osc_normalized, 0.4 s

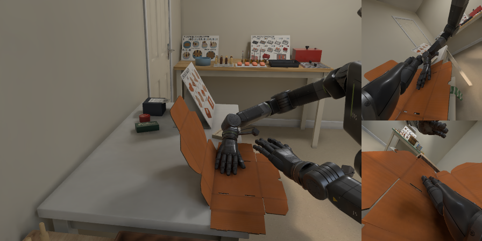R 462 -94 749, 3 34 -94, 4 94 34, 33, tips 56 104 74, 27 147 92, 5 158 96, -17 148 93, -40 123 84. L 335 77 874, 26 -55 -79, -34 71 -61, 28, tips 56 -104 74, 27 -143 96, 4 -151 106, -18 -145 97, -40 -123 85. Base. Camera 500 881 1330, 15 -93 -35, -99 -15 -1

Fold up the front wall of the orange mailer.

[0.000, 0.000, 0.000, 0.000, 0.000, 0.000, 0.64, 0.000, 0.000, 0.000, -0.004, -0.018, 0.020, -0.001, -0.021, 0.021, -0.007, 0.000, -0.001, 0.000, 0.000, 0.000, 0.003, 0.000, -0.001, 0.000, 0.000, 0.000, 0.42, 0.000, 0.000, 0.000, 0.000, 0.000, 0.000, 0.000, 0.000, 0.000, 0.000, 0.000, 0.000, 0.000, 0.000, 0.000, 0.000, 0.000, 0.000]
